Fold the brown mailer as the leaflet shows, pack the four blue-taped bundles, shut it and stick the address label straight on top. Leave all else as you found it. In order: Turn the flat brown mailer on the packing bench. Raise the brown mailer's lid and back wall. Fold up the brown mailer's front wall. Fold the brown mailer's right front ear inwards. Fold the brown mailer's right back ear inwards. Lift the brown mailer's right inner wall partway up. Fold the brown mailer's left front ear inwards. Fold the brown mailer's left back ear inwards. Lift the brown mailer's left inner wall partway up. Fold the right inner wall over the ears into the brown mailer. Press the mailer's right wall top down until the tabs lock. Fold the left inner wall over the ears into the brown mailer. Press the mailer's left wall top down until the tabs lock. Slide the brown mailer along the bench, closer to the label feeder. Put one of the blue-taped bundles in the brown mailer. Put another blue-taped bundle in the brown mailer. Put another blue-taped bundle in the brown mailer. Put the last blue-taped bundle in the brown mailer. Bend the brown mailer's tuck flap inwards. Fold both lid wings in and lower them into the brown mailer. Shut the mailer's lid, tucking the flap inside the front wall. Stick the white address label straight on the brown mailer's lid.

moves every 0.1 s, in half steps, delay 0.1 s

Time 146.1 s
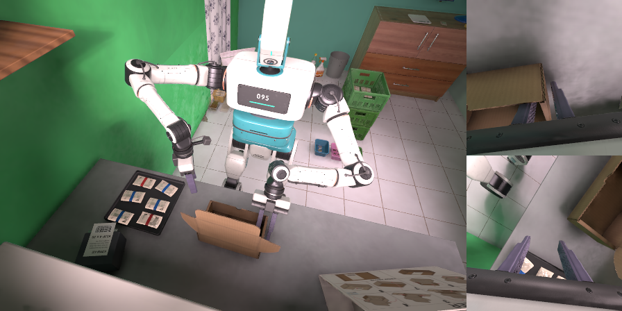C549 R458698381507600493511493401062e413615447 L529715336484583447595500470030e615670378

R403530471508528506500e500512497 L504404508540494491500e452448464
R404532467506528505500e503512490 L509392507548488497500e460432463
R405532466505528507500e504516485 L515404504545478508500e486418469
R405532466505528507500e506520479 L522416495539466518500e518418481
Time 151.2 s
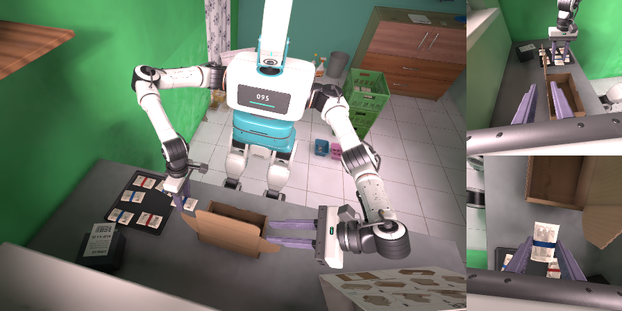C549 R463693358497600492473491404050e429611428 L526650315420553527528495596030e599637366

R599496466497502500500e563496450
R600500467e566500452
R599500466497500500500
R596502466
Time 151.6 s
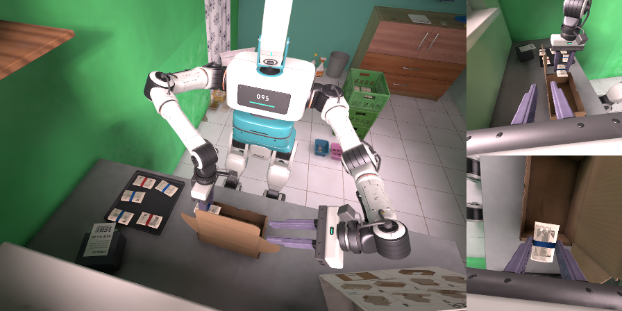C549 R485693351496599490472490404050e444610417 L526650315420553527528495596030e599637366

R590508470498500499500
R571530475501502498500
R552552480505502497500
R530574485508500496500
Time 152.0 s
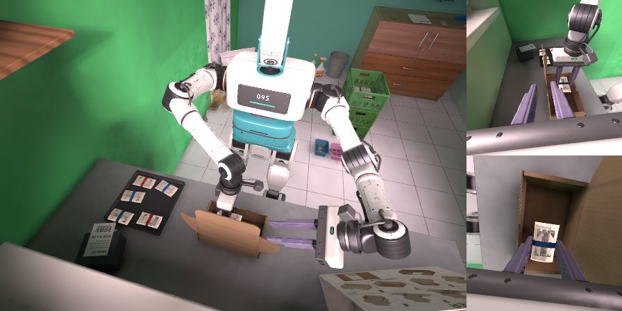C549 R501700345497600493471492405050e459617409 L526650315420553527528495596030e599637366

R513586490509498495500
R504576495508500496500
R501554498
R503528500
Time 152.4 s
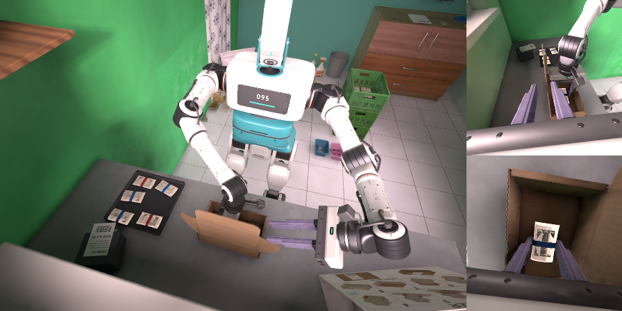C549 R503716344500600499471499404050e464629406 L526651315420553527528495596030e599637366

R500512500500500500515
hold
hold
hold
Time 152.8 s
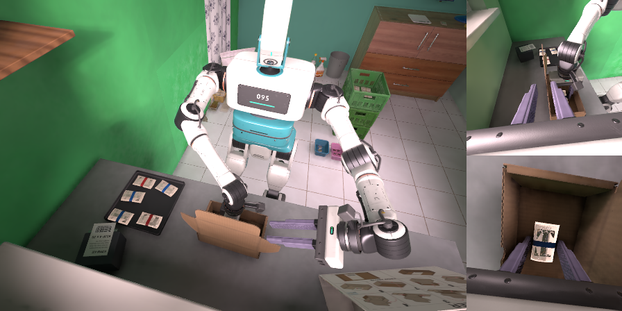C549 R503717344500600499471499404065e464630405 L526650315420553527528495596030e599637366

hold
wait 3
L501498498
hold
hold
